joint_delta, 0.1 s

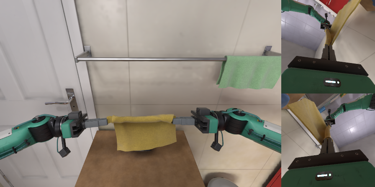R joints 70 62 -73 112 -12 41 -66, 529 -123 1090, 0 100 0, -94 0 35, 2. L joints 64 64 -70 116 -8 35 -71, 524 128 1090, 9 -99 6, 94 7 -34, 2. Torso joints 586. Base. Head 0 28. Camera 146 0 1405, 88 0 -47, 0 -100 0

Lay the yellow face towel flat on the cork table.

R511501495501503499504498 L512502495501504500503498 T474 B500500500 E500501
